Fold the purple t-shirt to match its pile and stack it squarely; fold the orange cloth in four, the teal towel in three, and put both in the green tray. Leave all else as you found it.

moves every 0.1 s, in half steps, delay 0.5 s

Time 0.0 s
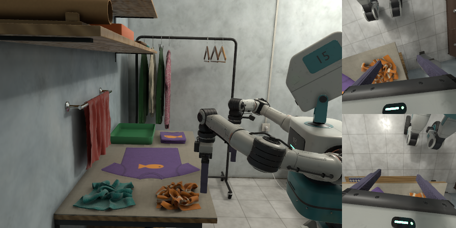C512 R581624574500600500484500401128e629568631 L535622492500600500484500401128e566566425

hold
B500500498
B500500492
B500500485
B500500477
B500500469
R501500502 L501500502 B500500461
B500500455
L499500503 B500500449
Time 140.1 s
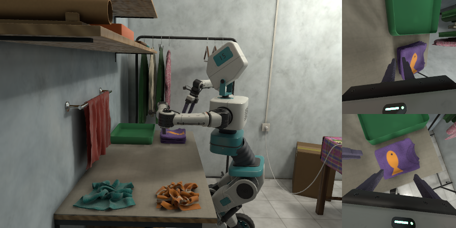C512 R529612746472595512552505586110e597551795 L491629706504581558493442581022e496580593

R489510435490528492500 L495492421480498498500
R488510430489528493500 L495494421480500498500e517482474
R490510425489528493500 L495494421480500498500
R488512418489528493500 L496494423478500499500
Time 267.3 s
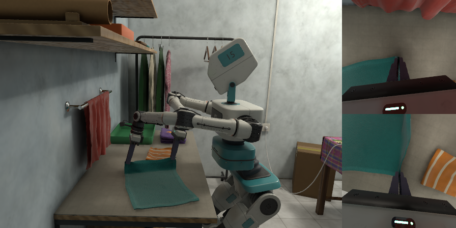C512 R505643608480598492477503597004e505568686 L444644594474597497481498598005e518570546

R508492463 L508490463
R508494463e500490465 L507492461
R507496465 L508496463503500498500
R509500464497498499500 L508500463504498500500
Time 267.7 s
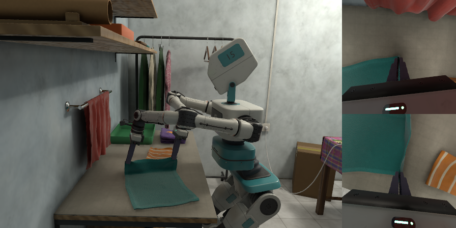C512 R506640602480597491477504597004e505567681 L445642588474596499480496598005e519569539

R508502463 L508502463504498500500
R508502463 L508504463
R508504463 L508504463503500501500
R508506463498500501500 L509506464504500500500
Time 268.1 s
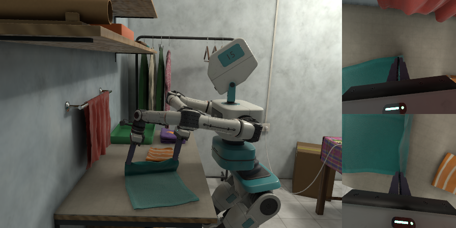C512 R508638593479597491477504597004e505565671 L447639579474596501481493598005e522567528

R507508465 L507506465
R508508467 L506506468504500500500
R506508468 L506508468
R506510468497498499500 L508512467503500501500
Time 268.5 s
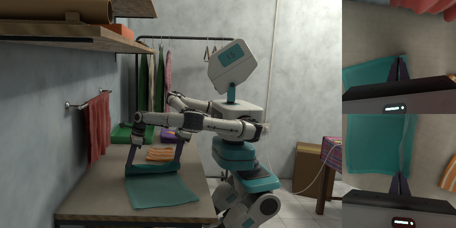C512 R510639585480597490476505597004e505565664 L449640571474596504480491597005e525568520

R506514468 L506514468503500501500
R506516471498500501500 L506516471504498500500
R507518473 L505518474
R506518475498500501500 L506518475504500500500
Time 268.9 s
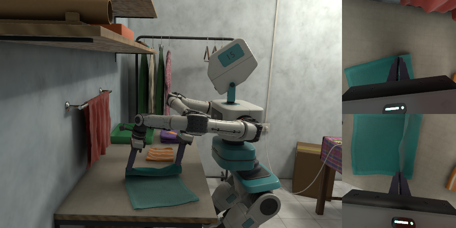C512 R512640578479597489476506597004e506567656 L450641563474596507480488597005e528569513

R504518479 L505520478
R502520480 L505520481504500500500
R503520482498498501500 L504520484
R505520485 L502520485503500501500
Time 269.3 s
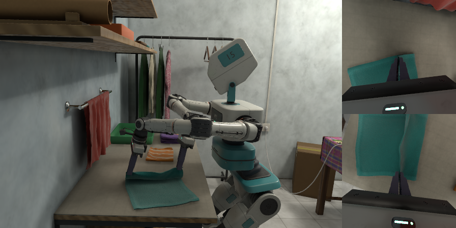C512 R513643572479597488476507597004e506568652 L451644557473596509479485597005e531571509

R504520488 L502520487503500501500e507504491
R503518489 L503518489
R502516492 L502516492502498499500
R499514494497500499500 L501514495
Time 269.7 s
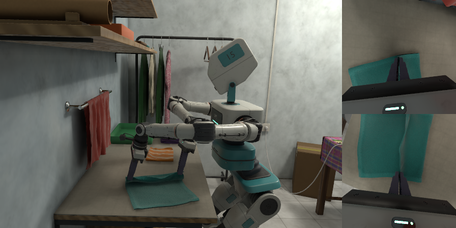C512 R514647567479597488476507597004e507571647 L453648552474596511479483596005e533573504

R500512496 L500512496503500501500
R501510497 L500510496
R501508497 L501508497
hold
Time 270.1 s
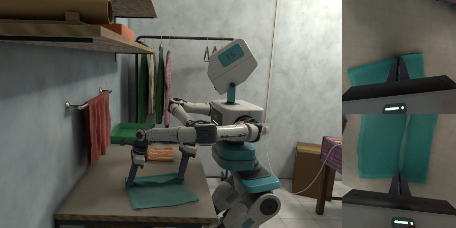C512 R515652564479597487475508596004e508574643 L453653549474596513479481596005e535575502

L500502500
hold
hold
hold
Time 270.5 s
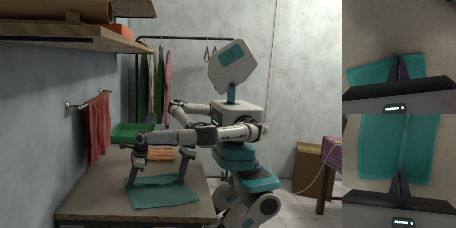C512 R515654563479597486475509596004e508575643 L453655548473595515479479596005e535576501

R502502496 L502500496
R502504492 L502500492
R503506489 L503500489
R504506491500500500516 L501500490502500499515
R501504495 L501500495
L501502497500500500500
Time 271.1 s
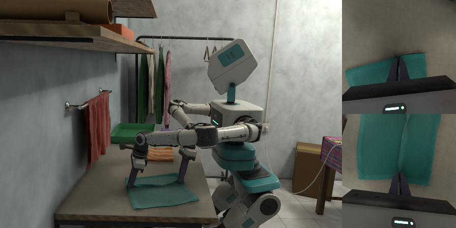C512 R515655562479597486475509596004e508575643 L454656548473595514479480596005e535577501

hold
L500500500
hold
hold
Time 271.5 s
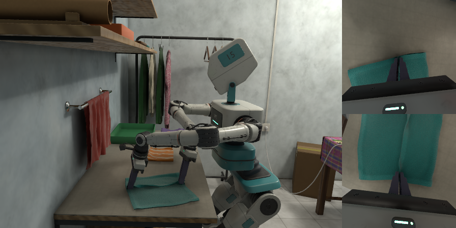C512 R515656561479597486475509596004e509576641 L454656546474595515479479595005e536577500

hold
hold
hold
hold
hold
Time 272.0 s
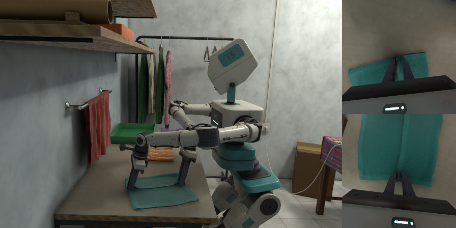C512 R515656561479597486475509596020e509576641 L454656546474595515479479595020e536577500

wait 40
R502500499
R501500497 L501498497
R501500495 L503496493497500499500
R503498493500498500500 L503496489496500500506
R502498492 L503494486
R502496492 L506490482497498499500
R502496492 L507484477496498498500
R502496492500498500506 L508480474495500499500
R502496492 L507476470496500500500
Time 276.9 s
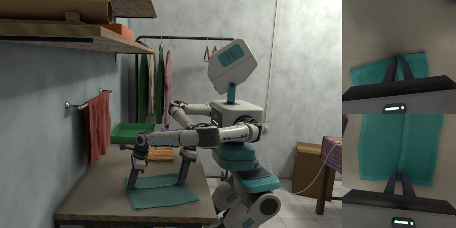C512 R516656560479597486474509596020e509576640 L454655545474596513479481596020e537576500

R502496492 L508478467497500499514
R502494492 L510484466497498499500
R502494492 L510490466496498500500
R502492492498498501500 L513496464496500500500
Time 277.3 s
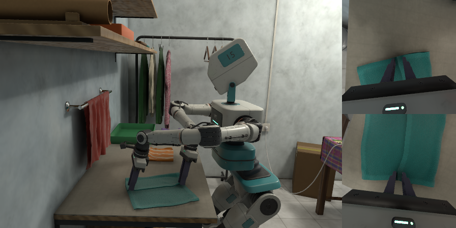C512 R516655558479597486473509596020e510576639 L456652540474596510478484596026e539575498

R502492492 L515498463496500498500
R502490492 L514500461496500498500
R502490492 L514498461496500500500
R502490492499498498500 L517498459496500500500
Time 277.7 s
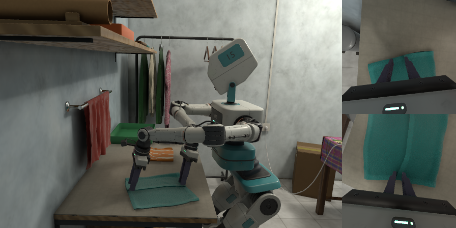C512 R517654556479597486473509596020e510576638 L457648534474596508477486596040e541573495

R503490493 L518498456496498500500
R501488495 L518500456496498498500
R503488493 L520500455496500498500e520496486
R503488493 L519500458497500499500e526492485
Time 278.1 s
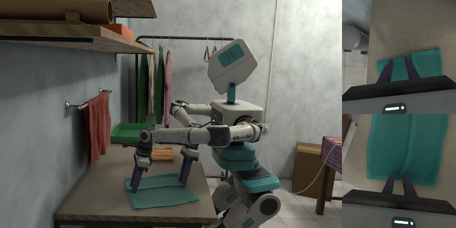C512 R517652554479597485472509596026e511575636 L461648524474597505477489597040e546573491

R501490495500498500514 L518500464496500500500e524498486
R500492496 L513500471e517502490
L508500481
R500498500 L505500490
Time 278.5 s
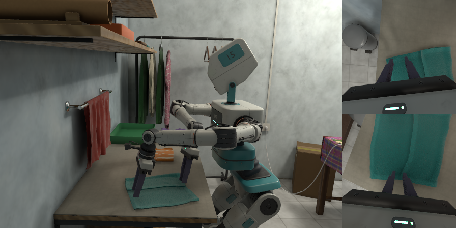C512 R517649553480597484471510595026e512574636 L465648515475597502476492597040e552573487

hold
hold
hold
hold
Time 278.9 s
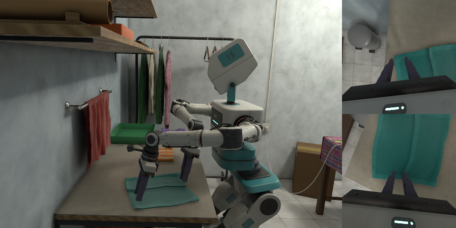C512 R518647552480597484471510595026e512573635 L468648509475597500477494597040e556573485

hold
L498502501
R498500501 L497502502 B500500502
L498500504 B500500504
R499500503500502500500 L496498505 B500500505
R498500504 L495500508500502500500 B500500507
R494500506500502500500 L492500510 B500500509
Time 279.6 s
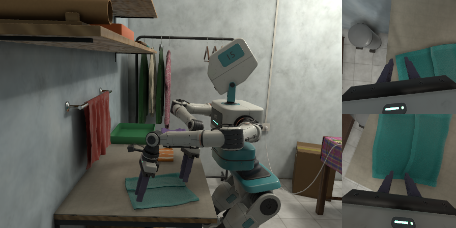C512 R518647552480597484471510595040e512573635 L468648508475597500476494597040e556573485

R493500509500502500500 L490500511500502500500 B500500511
R493500511500504500500 L488500514500504500500 B500500512
R491500512500504500500 L486500520500504500500 B500500514
R489500513500504500500 L483500522500504500500 B500500516
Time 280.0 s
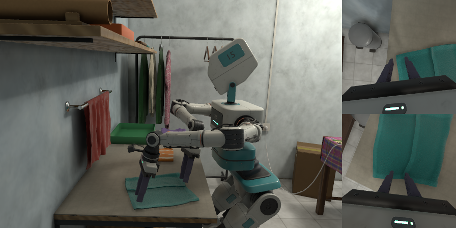C512 R518647551480597484470510595040e512573634 L469647508475597500475494597040e556573485

R488500514500506500500 L479500524500506500500 B500500517
R487500517500506500500 L477500528500506500500 B500500518
R486500520501506502500 L475500532500508500500 B500500519
R485500521501508502500 L473500533500508500500 B500500520
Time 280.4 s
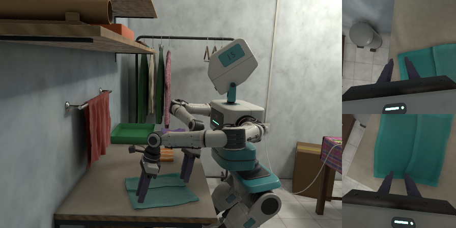C512 R519647550480597483469510595040e509573633 L470648506475597499474494596040e558573485

R484500519500508500500 L472500535500508500500 B500500521
R483500522500508500500 L472500535500508500500 B500500522
R484500524500508500500 L471500536501508502500 B500500523
R482500525500508500500 L467500538501508502500 B500500524
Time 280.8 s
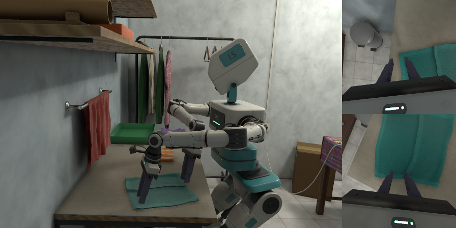C512 R519647550480597483468510594040e507572631 L471648505475597499474494596040e560573486

R480500526500510500500 L466500541500508500500 B500500524
R479500527500510500500 L465500542500510500500 B500500524
R479500527502510499500 L465500542498510501500 B500500524
R479500527502510499500 L465500542498508501500 B500500524
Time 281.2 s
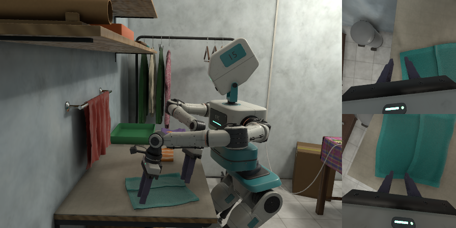C512 R520647549480596483468510594040e504572629 L472648504476597499473494596040e561573488

R480500526500508500500 L465500542500510500500 B500500524
R479500527500510500500 L465500542500510500500 B500500524
R479500527500510500500 L465500542501510502500 B500500523
R482500527500510500500 L465500542501510502500 B500500523
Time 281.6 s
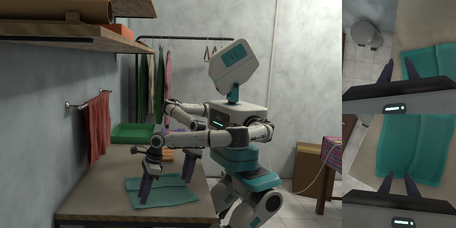C512 R520647549480596483467510594040e500572627 L472648503475597499473494596040e562573490

R480500526500508500500e490490522 L465500542500508500500e464498533 B500500522
R480500526500508500500 L466500541500508500500 B500500521
R480500526500508500500 L466498541500508500500 B500500520
R481500523502510499500 L470500539500508500500 B500500519
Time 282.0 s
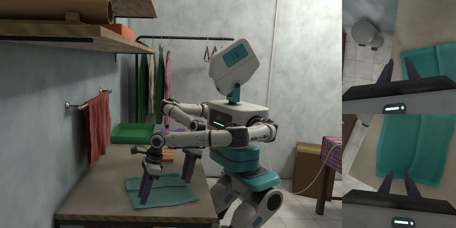C512 R520647549480597483467510594040e497571625 L472648503475597499473494596040e563574494

R483500522502508499500 L471500536498508501500 B500500518
R485500521500508500500 L471500534498508501500 B500500516
R485500521500508500500 L472500531500508500500 B500500515
R484500519500506500500 L475500529500506500500 B500500513
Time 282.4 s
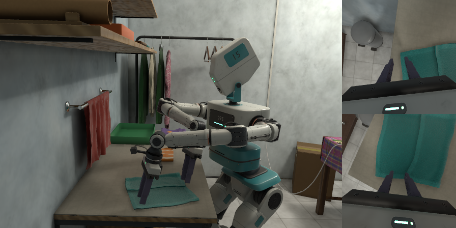C512 R520647549480596482467510594040e492570623 L472648504475597499473494596040e563575499

R487500517500506500500 L479500527500506500500 B500500512
R489500516501506502500 L479500524500506500500 B500500510
R491500512501504502500 L482500520501504502500 B500500509
R492502510500504500500 L485500518501504502500 B500500507
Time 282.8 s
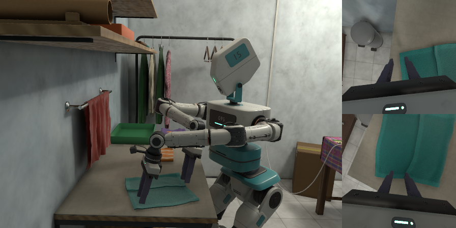C512 R519647550480597483469510594040e490569622 L471648505475597499474494596040e562576504

R492500510 L489500516500504500500 B500500505
R493500509500502500500 L488500514
R495500508500502500500 L490500511500502500500
R496500505 L493500509
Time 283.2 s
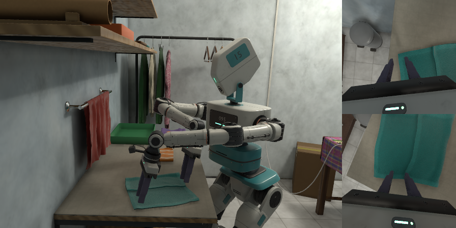C512 R519647550480597483469510595040e488569621 L470648506475597500474494596040e562577508

R498500504500502500500
hold
hold
hold
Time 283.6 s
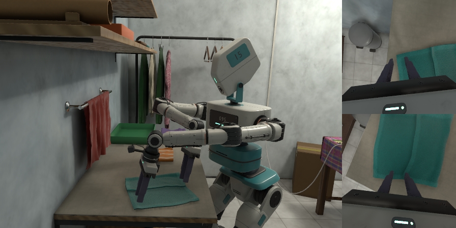C512 R518647552480597483470510595040e487569622 L468648508475597500476494597040e560578511

R503500493
R506500487
R508500479503498501500
R510500470505498501500 L499500498
R514502466505496501500 L499502498
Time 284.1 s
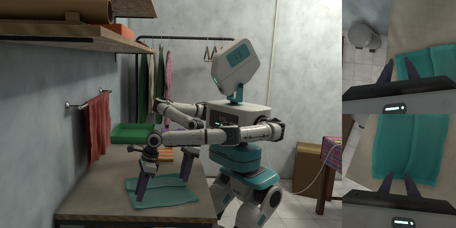C512 R518647552480597484471510595040e487569622 L468648508475597500476494597040e560578511

R517502462504496502500 L499502498
R514502461504496502500 L499502498
R514502461504496502500 L499502498
R513504464504498502500 L499504498
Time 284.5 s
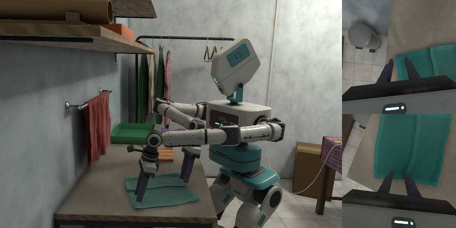C512 R519647549479597485470509595040e489569617 L468648508475597500476494597040e560578511

R513504467504498502500 L499504498
R511504468505496501500 L499504498
R510504470505496501500 L500504500
R511506475504496502500 L500504500
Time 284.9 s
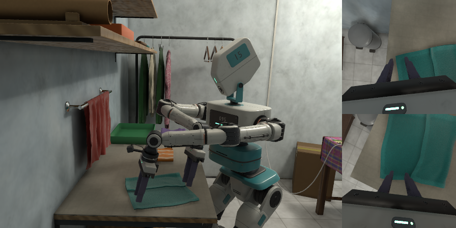C512 R522648540478597488468504594040e495570608 L468648508475597500476494597040e559578511

R510506478504496502500 L499504498
R508506479504496502500 L499506498
R506506482503496501500 L499506498
R503506486503498501500 L501506497
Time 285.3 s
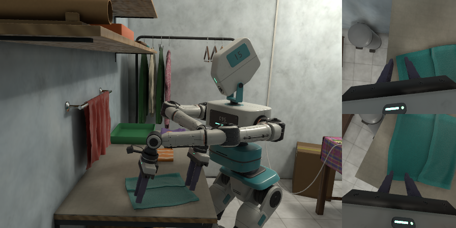C512 R524648534477597491466501594040e500571603 L468649508475597500476494597040e559579512

R503506489504498502500 L499506498
R504506491 L499508498
R502508492 L500510500
R502510492 L500512500
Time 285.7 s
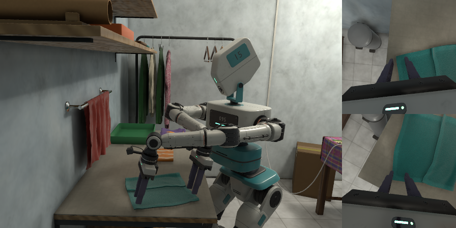C512 R527650528476597494463496593040e506573596 L468650507475597500476494597040e559580512

R503512493 L499512498
R501514495 L499512498
R500514496 L500512500
R501512497 L500512500
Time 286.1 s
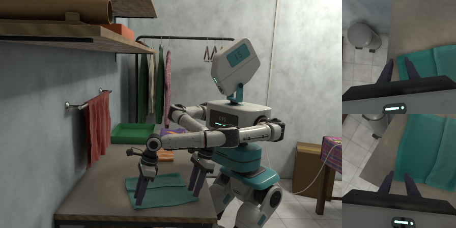C512 R527651526475597496462494592040e509574594 L467651507475597500476494597040e559580512

R502510499 L499510498
R502508499 L499506498
R502506499 L500504500
hold
